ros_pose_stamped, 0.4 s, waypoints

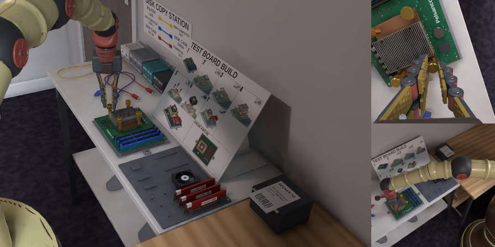R 591 591 78, 0 1 -100, -90 44 0, 15. Camera 42 -562 830, 51 67 -55, 81 -58 4
pose: {position: {x: 0.5909, y: 0.5915, z: 0.0782}, orientation: {x: -0.530, y: 0.848, z: 0.003, w: 0.001}}
gripper: {position: 0.0154}

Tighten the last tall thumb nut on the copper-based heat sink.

pose: {position: {x: 0.5925, y: 0.5913, z: 0.0787}, orientation: {x: -0.503, y: 0.864, z: 0.002, w: 0.001}}
gripper: {position: 0.0304}
